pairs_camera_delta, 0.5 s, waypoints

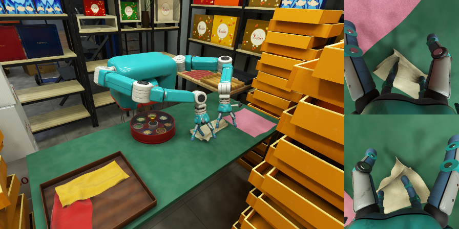R 177 111 1016, 19 94 29, -66 -9 74, 63, tips 0 -70 123, 97 0 108, 0 7 123, -75 0 122. L 325 49 1129, 11 93 34, 63 20 -75, 67, tips 0 70 123, 96 0 108, 0 -10 123, -75 0 122. Base. Camera 648, 4 -85 -52

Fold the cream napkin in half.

R: position x=-2 y=-12 z=-4 rotation rx=+0.7 ry=-0.2 rz=+0.3 grip=+1 thumb thumb_x=+0 thumb_y=+0 thumb_z=+0 index index_x=+0 index_y=+0 index_z=+0 middle middle_x=+0 middle_y=+0 middle_z=+0 ring ring_x=+0 ring_y=+0 ring_z=+0 | L: position x=+15 y=-1 z=-25 grip=-1 thumb thumb_x=+0 thumb_y=+0 thumb_z=+0 index index_x=+1 index_y=+0 index_z=-1 middle middle_x=+0 middle_y=+0 middle_z=+0 ring ring_x=+0 ring_y=+0 ring_z=+0 | base forward=+0 left=+0 turn_left=+0.0
